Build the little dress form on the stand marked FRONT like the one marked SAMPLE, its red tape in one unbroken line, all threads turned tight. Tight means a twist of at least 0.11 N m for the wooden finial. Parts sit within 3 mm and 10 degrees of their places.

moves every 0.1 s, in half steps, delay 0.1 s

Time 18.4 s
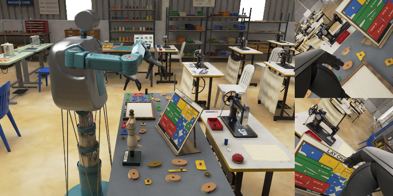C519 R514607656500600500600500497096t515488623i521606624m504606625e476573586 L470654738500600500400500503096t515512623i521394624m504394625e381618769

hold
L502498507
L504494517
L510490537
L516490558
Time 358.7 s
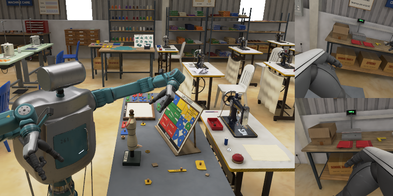C519 R423624430569570483480497402063t515494625i515600626m506544574e329610438 L510614541427561470463500593071t516511623i515395624m506456574e497613631

hold
hold
L497500510t500491502i500508502
L489502522501500498500t500485502i500513502
L484504534506496487500t500484501i500515501
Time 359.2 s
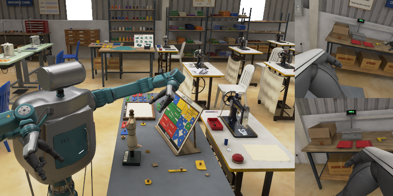C519 R423624430569570484480497402063t515494625i515600626m506544574e329610438 L510614542427561470463500593069t515510623i515397624m506456574e497614631

L482506540511492472500t500488500i500511500
L479506543517488459500t500489500i500510500
L479510543521490450500i500509500
L479514543524494447500t500494500i500504500
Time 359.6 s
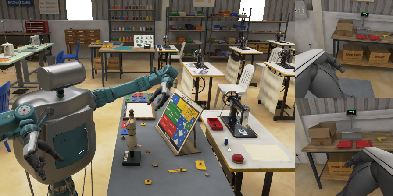C519 R423624430569570484480497402063t515494625i515600626m506544574e329610438 L507615550441575472458501591042t515492624i515414626m506456574e493614640

L481518544524498447500t500496500i500504500
L483522548524504447500i500503500m500500499
L483528554523512448500t500501500i500502500m500500501
L484536560520520452500t500499500i500503500m500501500
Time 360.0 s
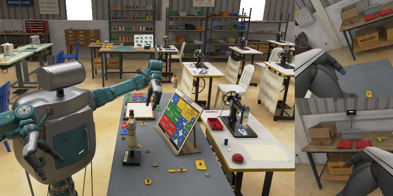C519 R423624430569570484480497402063t515494625i515600626m506544574e329610438 L504620560475596485456503590033t515486625i515420626m506456574e488614647

L487544565515526455500i500500499m500500501
L490552570510528464500t500499500i500499500
L493556576508528472500
L496558573506522481500
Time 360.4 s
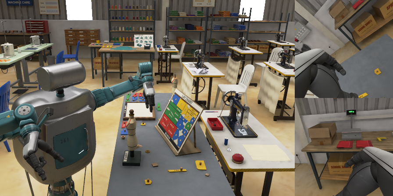C519 R423624430569570484480497402063t515494625i515600626m506544574e329610438 L503629574507600497473505596032t515486625i515421625m506456575e480621657

Re500498500 L500554565502514488500e437548543
L502540547501508496500e454538529
L502524528501504498500
L501512511
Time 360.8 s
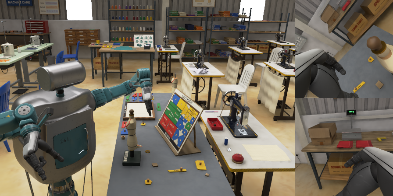C519 R423624430569570484480497402063t515494625i515600626m506544574e329610438 L503640588517598497485505599032t515486625i515420626m506456575e467630667

L500504503
hold
hold
B500500501
B498499509
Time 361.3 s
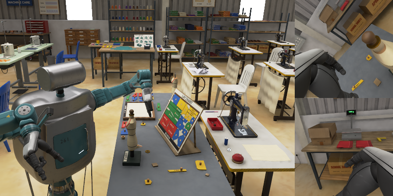C519 R423624430569570484480497402063t515494625i515600626m506544574e329610438 L503642589517599498486504599032t515486625i515420626m506456575e465631668

B493497525
B488494542
B485492555
B483491563
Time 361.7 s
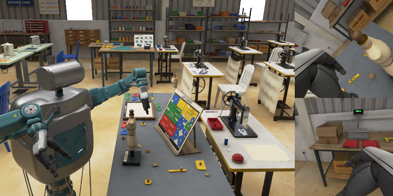C519 R431624436570570490489497401063t515494625i515600626m506544574e335610436 L497642602517599500477504597032t515486625i515420626m506456575e455631675

B483491565
B484491562
B486492553
B489494540
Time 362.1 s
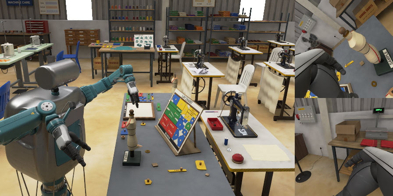C519 R447624450571570503508497400063t515494625i515600626m506544574e353610431 L480642625517599503459504591032t515486625i515420626m506456575e425631689

B493497524
hold
hold
hold
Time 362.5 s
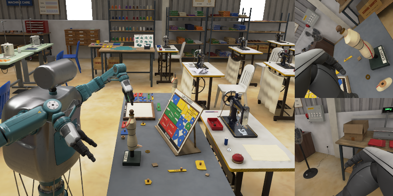C519 R451624455571570508514497401063t515494625i515600626m506544574e360610431 L473642632517598504453504588032t515486625i515420626m506456575e411631693

hold
hold
hold
hold
L499510502
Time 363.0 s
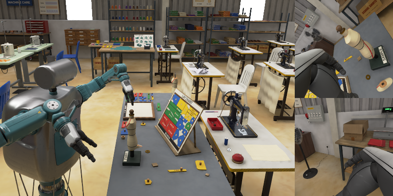C519 R451624455571570508514497401063t515494625i515600626m506544574e360610431 L473642632517599504453504588032t515486625i515420626m506456575e411631693

L496524502
L493546505
L490566505
L492584504
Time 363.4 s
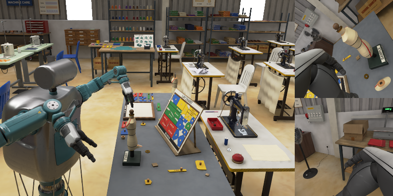C519 R451624455571570508514497401063t515494625i515600626m506544574e360610431 L473647632517599504453504588032t515486625i515420626m506456575e408633694

L496594502500502500500e455522501
L503600497501502498500e470518498
L509600492500502497500e484510497
L517596483500504497500
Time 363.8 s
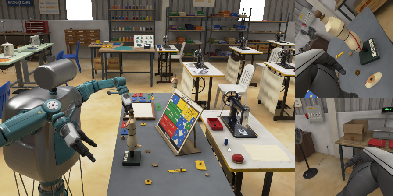C519 R451624455571570508514497401063t515494625i515600626m506544574e360610431 L472666633517598504454504589032t515486625i515420626m506456575e400637694

L528592476501504496500
L539586470503504497500
L547578464501506496500
L548564462
